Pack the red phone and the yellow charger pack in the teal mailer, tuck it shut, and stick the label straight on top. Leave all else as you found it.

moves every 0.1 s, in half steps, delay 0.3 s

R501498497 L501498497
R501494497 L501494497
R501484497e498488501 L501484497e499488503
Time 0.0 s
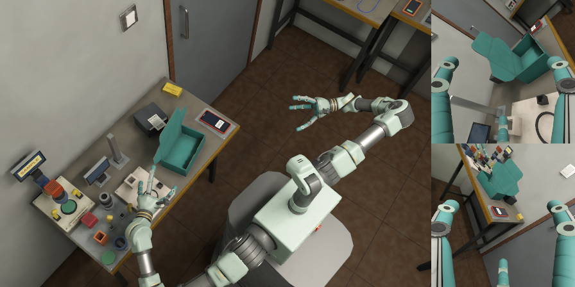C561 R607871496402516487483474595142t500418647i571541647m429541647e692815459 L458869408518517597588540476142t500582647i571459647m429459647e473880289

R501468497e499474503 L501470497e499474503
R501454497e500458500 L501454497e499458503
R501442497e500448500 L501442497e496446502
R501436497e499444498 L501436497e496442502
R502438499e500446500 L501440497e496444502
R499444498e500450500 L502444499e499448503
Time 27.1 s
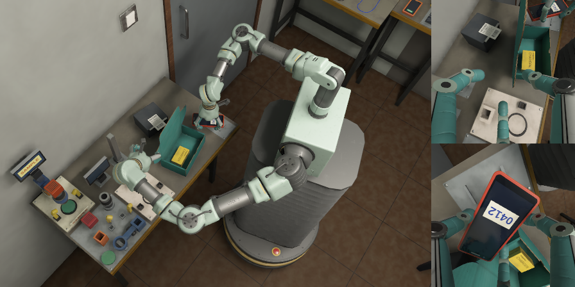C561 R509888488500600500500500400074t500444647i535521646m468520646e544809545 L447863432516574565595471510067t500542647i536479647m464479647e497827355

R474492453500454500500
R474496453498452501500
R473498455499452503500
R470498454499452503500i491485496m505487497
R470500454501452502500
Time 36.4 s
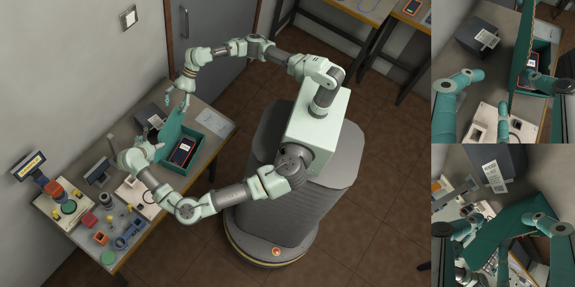C561 R474867495466575443594528480068t500458646i536521646m464521647e560831555 L451866445520575563591462516067t500542647i536479647m464479647e495828363

R513506499480534476500 L507508492496466469500
R516506497477534475500 L512508492498466468500m499500500
R515508495476534478500 L516508492498466468500
R517508494472534478500 L516508492500466467500t500499500
R516508492471532480500 L517506494504466465500
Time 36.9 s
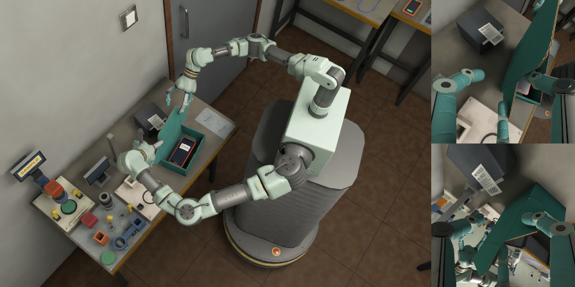C561 R475868495465574442591511460068t500458646i536520646m464521647e561831555 L452868444521573565578447534068t500543647i536479647m465479647e495828362

R516506492469532481500 L517506494506468464500
R516506492469532481500i501502501 L518506496506468464500m498501500
R517506494469530481500i501503501 L515506495506470464500m497501500
R517504499470526483500 L513504490506472466500t500498500m496501500
R519502509473520488500i501504500 L507502481511478471500
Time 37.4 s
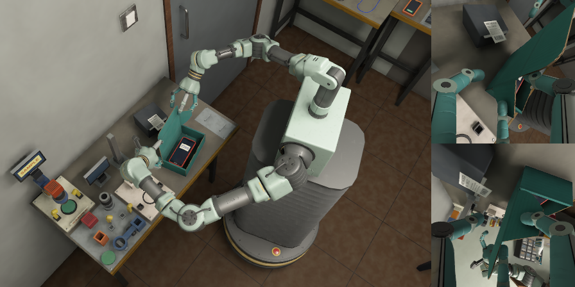C561 R478870494461567437578487439067t500458646i536519646m464522647e565834558 L455870443522567571552430549067t500543647i536479647m466479646e497830357

R520500519476514496500i501504500 L498500472512484479500
R514498526479512497500 L491498471511488482500m497501501
R505500524480516490500 L486500480505484478500
R493500514481518482500 L488502497499482474500
R486504502483518477500 L490504511494482472500t500501500
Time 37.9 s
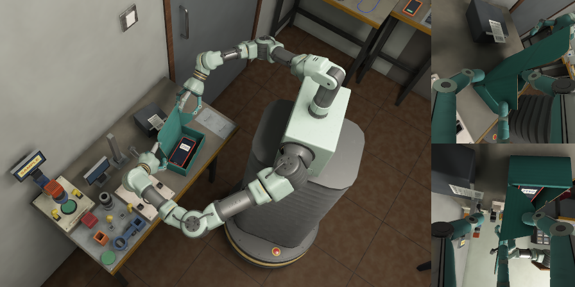C561 R481871495456557431565467432069t500458646i537522647m463521647e572839560 L456871439523557579527418551068t500542647i536479647m463479646e500832352

R484504490488516479500 L499504521492484477500m500501500
R489506476497512484500i499500500 L508504527491490486500m501501500
R498504468 L523504525491494495500
R509504463505504496500 L533502520494496501500m501500500
R516502464505502502500 L541502512498498505500
